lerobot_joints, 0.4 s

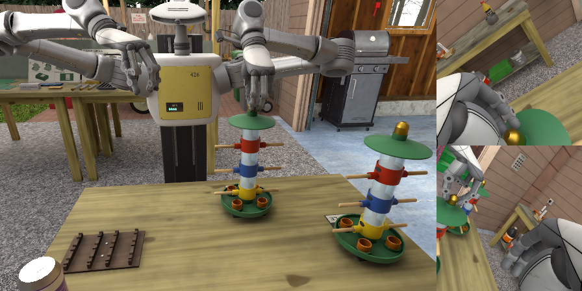R joints 100 85 -67 136 91 -48 41, 526 -129 382, 18 19 -96, 67 69 26, 38, tips 14 24 134, 26 78 135, 7 78 136, -11 43 71. L joints 88 64 -50 136 79 -103 91, 535 143 331, 0 0 -100, -100 -4 0, 21, tips 15 -32 135, 26 -69 136, 7 -69 135, -11 -43 71. Torso joints 574. Base. Camera 1180 -81 513, -89 19 -41, 20 98 1
{"right_j1.pos": 100.2, "right_j2.pos": 85.0, "right_j3.pos": -66.7, "right_j4.pos": 136.5, "right_j5.pos": 90.9, "right_j6.pos": -48.2, "right_j7.pos": 40.5, "right_grip.pos": 36, "right_thumb_x.pos": 14.2, "right_thumb_y.pos": 23.9, "right_thumb_z.pos": 134.2, "right_index_x.pos": 25.6, "right_index_y.pos": 77.7, "right_index_z.pos": 135.4, "right_middle_x.pos": 6.8, "right_middle_y.pos": 77.9, "right_middle_z.pos": 135.7, "right_ring_x.pos": -10.6, "right_ring_y.pos": 43.3, "right_ring_z.pos": 71.4, "left_j1.pos": 87.8, "left_j2.pos": 63.5, "left_j3.pos": -49.8, "left_j4.pos": 136.1, "left_j5.pos": 79.2, "left_j6.pos": -102.6, "left_j7.pos": 90.6, "left_grip.pos": 20, "left_thumb_x.pos": 15.5, "left_thumb_y.pos": -32.1, "left_thumb_z.pos": 134.6, "left_index_x.pos": 25.5, "left_index_y.pos": -69.2, "left_index_z.pos": 135.7, "left_middle_x.pos": 6.7, "left_middle_y.pos": -69.5, "left_middle_z.pos": 135.4, "left_ring_x.pos": -10.6, "left_ring_y.pos": -43.3, "left_ring_z.pos": 71.1, "t1.pos": 573.6, "forward.pos": 0.0, "left.pos": 0.0, "turn_left.pos": 0.0}

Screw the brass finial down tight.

{"right_j1.pos": 100.1, "right_j2.pos": 85.0, "right_j3.pos": -66.7, "right_j4.pos": 136.5, "right_j5.pos": 90.8, "right_j6.pos": -48.2, "right_j7.pos": 40.5, "right_grip.pos": 37, "right_thumb_x.pos": 14.3, "right_thumb_y.pos": 23.8, "right_thumb_z.pos": 134.2, "right_index_x.pos": 25.3, "right_index_y.pos": 77.6, "right_index_z.pos": 135.2, "right_middle_x.pos": 6.8, "right_middle_y.pos": 78.2, "right_middle_z.pos": 135.8, "right_ring_x.pos": -10.6, "right_ring_y.pos": 43.3, "right_ring_z.pos": 71.5, "left_j1.pos": 83.7, "left_j2.pos": 68.7, "left_j3.pos": -46.5, "left_j4.pos": 135.0, "left_j5.pos": 82.6, "left_j6.pos": -87.6, "left_j7.pos": 66.1, "left_grip.pos": 2, "left_thumb_x.pos": 16.6, "left_thumb_y.pos": -44.8, "left_thumb_z.pos": 130.4, "left_index_x.pos": 24.7, "left_index_y.pos": -64.0, "left_index_z.pos": 133.7, "left_middle_x.pos": 6.7, "left_middle_y.pos": -64.8, "left_middle_z.pos": 133.3, "left_ring_x.pos": -10.6, "left_ring_y.pos": -43.3, "left_ring_z.pos": 68.1, "t1.pos": 574.0, "forward.pos": 0.1, "left.pos": 0.0, "turn_left.pos": 0.0}
